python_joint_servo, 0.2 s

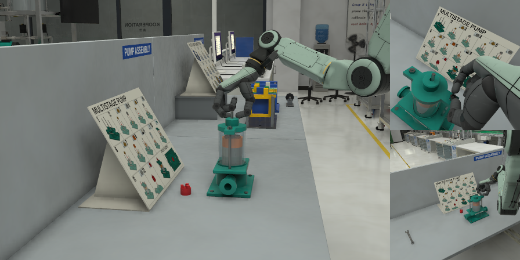R joints 39 20 89 37 -92 -37, 585 -218 186, -5 27 -96, 98 18 0, 2, tips 19 40 129, 29 69 131, 8 53 87, -13 50 77. Torso joints 828. Base. Camera 437 1217 448, 18 -96 -20, -98 -18 -1
arm.servo_j([0.678, 0.355, 1.550, 0.645, -1.608, -0.639])
arm.gripper.move(0.002)
arm.move_thumb(0.019, 0.040, 0.129)
arm.move_index(0.029, 0.069, 0.131)
arm.move_middle(0.008, 0.053, 0.087)
arm.move_ring(-0.013, 0.050, 0.077)
torso.move(0.828)
base.move(0.000, 0.000, 0.000)

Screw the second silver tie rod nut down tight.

arm.gripper.move(0.003)
arm.move_thumb(0.014, 0.040, 0.129)
arm.move_index(0.033, 0.069, 0.131)
arm.move_middle(0.009, 0.053, 0.086)
